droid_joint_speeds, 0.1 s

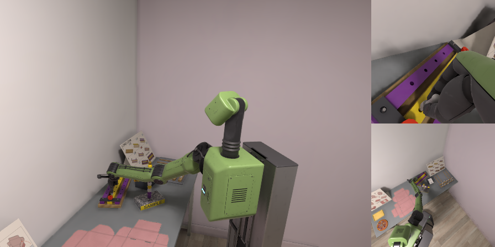R joints 34 41 48 -73 67, 503 -637 82, 0 0 -100, 5 -100 0, 0, tips 16 36 124, 16 56 125, 6 45 63, -11 43 55. Torso joints 736. Base. Camera 420 694 895, -26 -93 -26, -97 25 6

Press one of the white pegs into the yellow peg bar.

[0.01, -0.01, -0.02, 0.02, 0.00, 1.00, 0.000, 0.000, 0.000, 0.000, 0.000, 0.000, 0.000, 0.000, 0.000, 0.000, 0.000, 0.000, 0.000, 0.000, 0.000, 0.00]
